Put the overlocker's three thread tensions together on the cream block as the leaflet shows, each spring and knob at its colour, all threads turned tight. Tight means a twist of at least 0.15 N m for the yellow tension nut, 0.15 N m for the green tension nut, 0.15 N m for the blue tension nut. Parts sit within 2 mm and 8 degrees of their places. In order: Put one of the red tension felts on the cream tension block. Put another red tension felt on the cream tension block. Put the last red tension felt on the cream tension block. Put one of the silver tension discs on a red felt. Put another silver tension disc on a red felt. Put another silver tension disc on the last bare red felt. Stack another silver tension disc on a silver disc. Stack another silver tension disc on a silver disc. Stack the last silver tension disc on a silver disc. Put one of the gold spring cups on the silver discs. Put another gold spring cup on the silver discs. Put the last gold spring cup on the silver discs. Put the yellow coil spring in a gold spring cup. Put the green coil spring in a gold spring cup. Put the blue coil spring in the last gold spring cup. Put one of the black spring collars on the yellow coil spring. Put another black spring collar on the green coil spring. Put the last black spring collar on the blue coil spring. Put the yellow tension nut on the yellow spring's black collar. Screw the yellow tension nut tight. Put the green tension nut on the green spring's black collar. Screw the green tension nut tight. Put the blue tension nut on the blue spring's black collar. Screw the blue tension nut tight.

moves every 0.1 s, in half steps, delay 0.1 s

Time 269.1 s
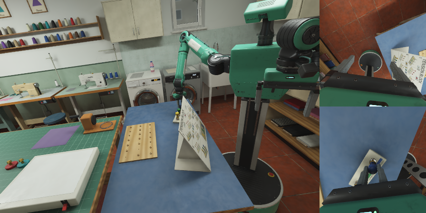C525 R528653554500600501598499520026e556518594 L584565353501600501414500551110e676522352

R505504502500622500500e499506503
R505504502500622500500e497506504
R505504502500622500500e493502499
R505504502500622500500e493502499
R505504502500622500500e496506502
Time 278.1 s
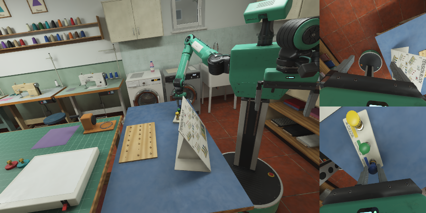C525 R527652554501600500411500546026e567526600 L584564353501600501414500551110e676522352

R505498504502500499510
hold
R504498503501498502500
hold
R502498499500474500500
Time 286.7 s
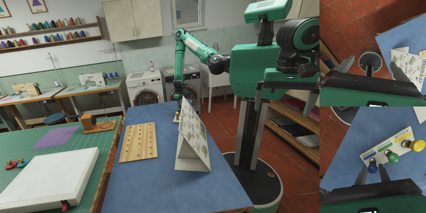C525 R528653554501600501455501411036e543510583 L584564353501600501414500551110e676522352

R502498499498386501500
R503498501500384500500e446482447
R501498502501386502500
R501498502501386502500e459490456
R503498501500386500500e469494466
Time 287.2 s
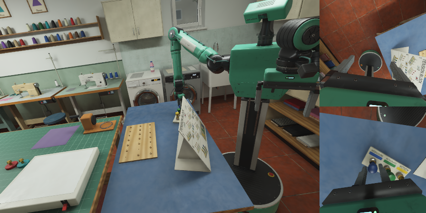C525 R528653554500600501554501416036e530506571 L584565353501600501414500551110e676522352

R504500500500386500500e485500483
R502498499500386500500e495502496
R503498501500386500500e495500494
R503498501500384500500e493500495
R503500501500384500500e496502497
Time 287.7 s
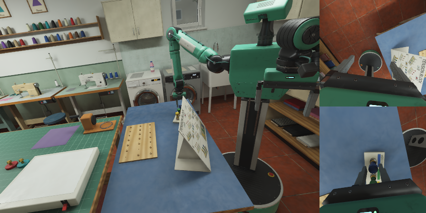C525 R528653554500600500600500505036e528506568 L584564353501600501414500551110e676522352

R503498501502386499500e497502499
R503498501502386499500e497500499
R503498501500386500500e497500499
R503500501500386500500e496502497
R503498501500384500500e496500497
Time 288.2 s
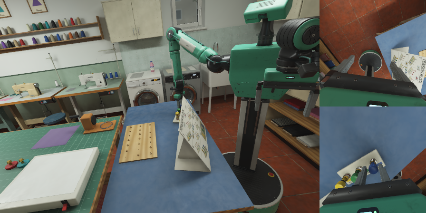C525 R528653554501600501546499589036e528506569 L584565353501600501414500551110e676522352

R503498501500386500500e496500497
R503498501500392500500e500502500
R503500501500430500500
hold
R503498501
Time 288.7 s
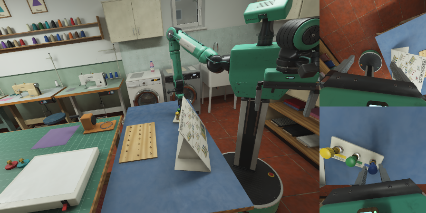C525 R528653554501600500476500597036e529506569 L584564353501600501414500551110e676522352

R502498499500500500500
hold
R503498501
R504498503501500502464
hold
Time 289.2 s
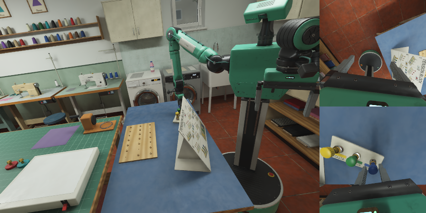C525 R528653554501600500475500597026e529506569 L584565353501600501414500551110e676522352

R503498501500500500500
hold
R503498501500508500500
R503498501500546500500
R503498501500588500500
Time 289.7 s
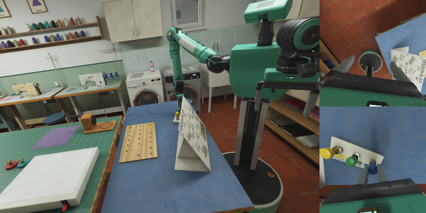C525 R528653554501600501488499599026e529506570 L584565353501600501414500551110e676522352

R503498501500610500500
R503498501498616501500
R504498500499616503500
R504498500499614503500
R504498498498614501500
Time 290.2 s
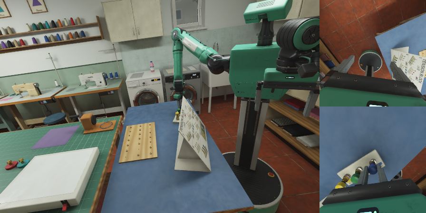C525 R528653555500600501579499561026e542510583 L584564353501600501414500551110e676522352

R504498498498614501500
R504498498498614501500
R504500498498614501500
R503498496499614503500e530524523
R501498497499616503500e511510508
